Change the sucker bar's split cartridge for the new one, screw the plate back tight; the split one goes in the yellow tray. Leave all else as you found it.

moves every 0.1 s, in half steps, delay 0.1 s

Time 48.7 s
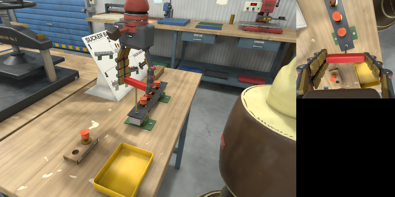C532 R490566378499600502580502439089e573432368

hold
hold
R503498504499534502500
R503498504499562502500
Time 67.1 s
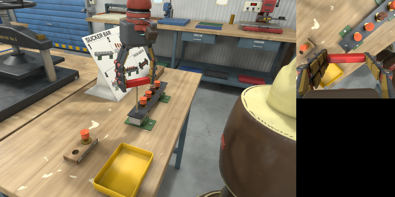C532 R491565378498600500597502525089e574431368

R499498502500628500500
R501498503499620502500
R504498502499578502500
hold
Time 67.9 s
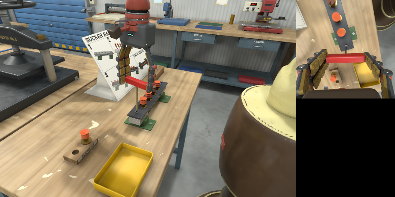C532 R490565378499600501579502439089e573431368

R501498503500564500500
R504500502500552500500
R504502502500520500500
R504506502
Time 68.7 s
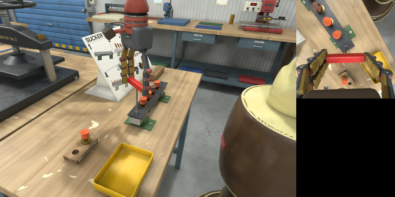C532 R490567378500600502557502418089e572432368

hold
hold
R504500502500452500500
R504500500500404500500
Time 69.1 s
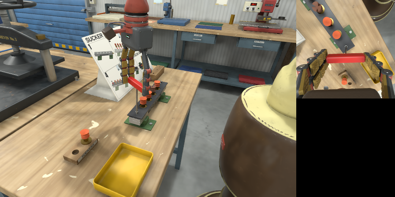C532 R490567378500600502565501424089e572432368

R504500500502376501500
R504500500502374501500
R505500503500374500500
R505500503500374500500
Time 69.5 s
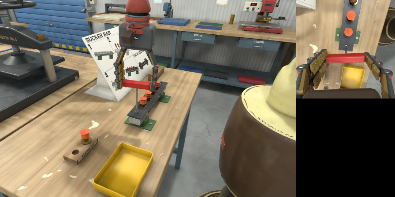C532 R490566378498600501600502501089e573432368

R505500503500374500500
R504500502503374499500
R504500502503374499500
R504500502503374499500
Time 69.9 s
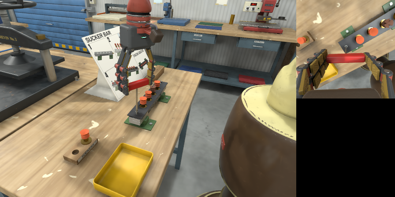C532 R491566378498600499563502577089e573432368

R504500504500374500500
R504500504500374500500
R503500504503374499500
R503500504503374499500
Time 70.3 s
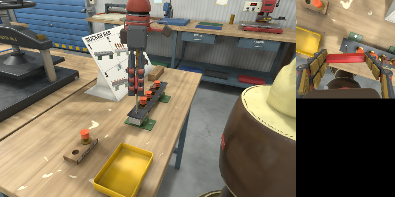C532 R491566378499600498481502598089e572432369

R503500504503374499500
R503500504502376501500
R503500504502376501500
R501500503502374501500
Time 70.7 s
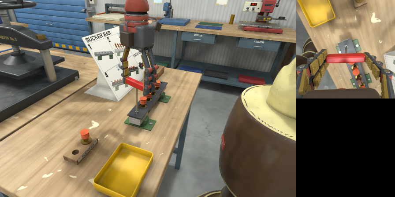C532 R491566379501600498413502549089e572432369

R501500503503374499500
R502500501502374501500
R502500501502374501500
R502500501502374501500
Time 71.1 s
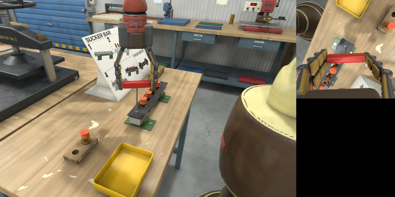C532 R490566379502600499407502464089e571433369

R502500501502374501500
R502500501502382501500
R502500501502430501500
R504500502500482500500
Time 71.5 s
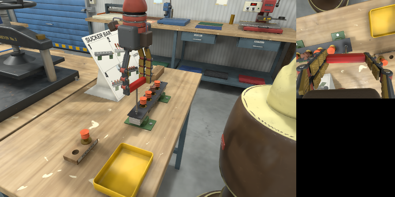C532 R490566379502600501455502411089e571433368

hold
R504500502
hold
hold
R504488502502504501500
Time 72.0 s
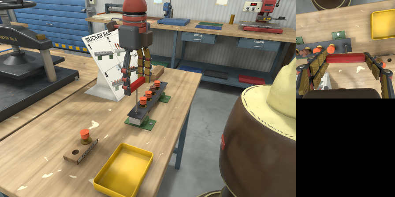C532 R490566379502600501453502412089e571433368

R504472504499510502500
R505448512499534502500
R509434527500562500500
R515440556500584500500
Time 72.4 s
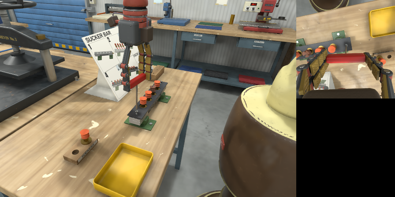C532 R490560380501600501439501421089e576430368

R518458585500592500500
R522480605498592499500
R522492609500588500500
R524498610501586498500
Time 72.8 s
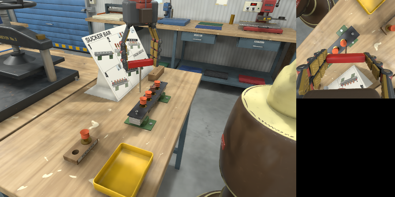C532 R494553397501600499404501472089e578429374

R525498608503584499500
R525496611503584499500
R525496611502584501500
R525498611500586500500
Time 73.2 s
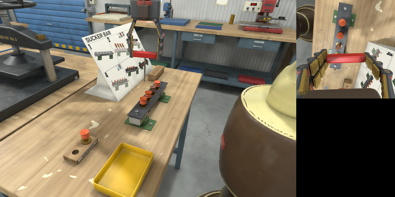C532 R498553419501600498405501531089e578430381

R525498608501586498500
R523498607501584498500
R523498607503584499500
R523498607503584499500
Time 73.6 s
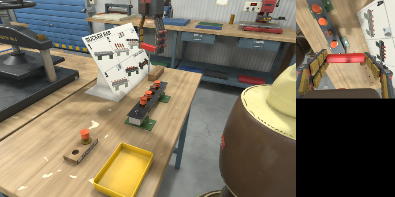C532 R502553441500600497439503579089e576433390

R524496605502586501500
R523496607502586501500
R522500605502584501500
R521512597503578499500
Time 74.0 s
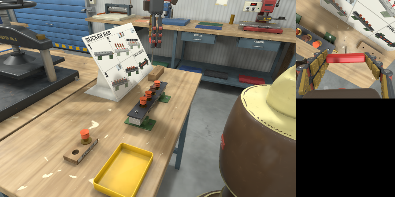C532 R506553463499600497495503600089e574436401

R518530585503568499500
R513552555503548499500
R506568528502526501500
R504564506502510501500
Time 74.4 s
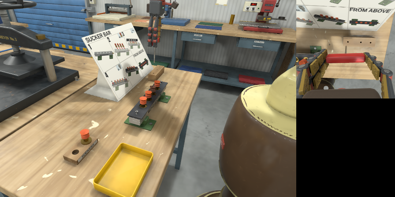C532 R509561478499600498537502593089e570443411

R501550498
R502528496
R502512496
R502500496
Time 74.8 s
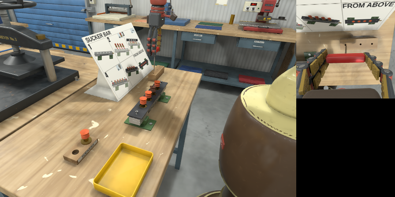C532 R509571479499600499539502592089e569445413

hold
hold
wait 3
R501496494
hold
